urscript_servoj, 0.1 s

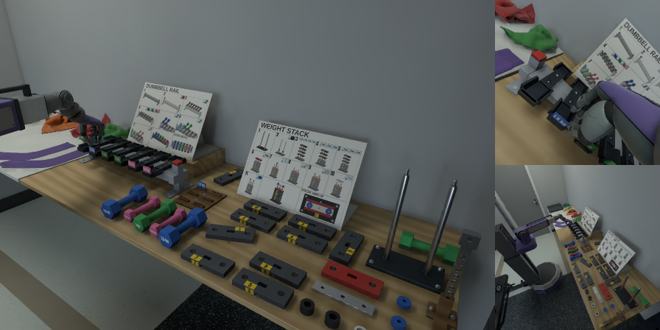R joints -13 88 86 -10 -52 17, 716 146 146, 2 1 -100, 100 0 2, 18, tips 15 31 122, 23 64 123, 6 64 123, -8 31 77, -18 32 69. Torso joints 621. Base. Camera -129 -1003 630, 81 41 -41, 46 -89 2
servoj([-0.2304, 1.5433, 0.086, -0.1763, -0.9012, 0.2998])
rq_move(206)
set_thumb([0.015, 0.031, 0.122])
set_index([0.023, 0.064, 0.123])
set_middle([0.006, 0.064, 0.123])
set_ring([-0.008, 0.031, 0.077])
set_little([-0.018, 0.032, 0.069])
set_torso([0.621])
set_base([0.000, 0.000, 0.0000])

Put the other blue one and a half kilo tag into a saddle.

servoj([-0.1498, 1.5708, 0.086, -0.1213, -0.9205, 0.2062])
rq_move(207)
set_index([0.023, 0.064, 0.122])
set_little([-0.018, 0.032, 0.071])
